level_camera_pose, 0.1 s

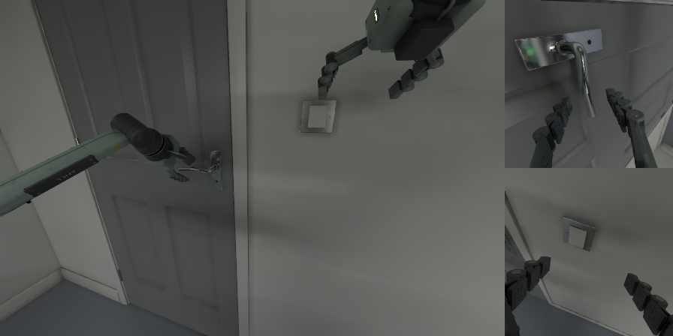R 198 -36 349, 9 54 84, 99 0 -11, 116. L -224 173 542, 6 58 81, -11 81 -57, 60. Camera 1199, 0 30 95, 100 0 0
R550491337509554584599500489116 L444543385506558581489581443060

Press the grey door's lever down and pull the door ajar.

L444545389506557582489582443020
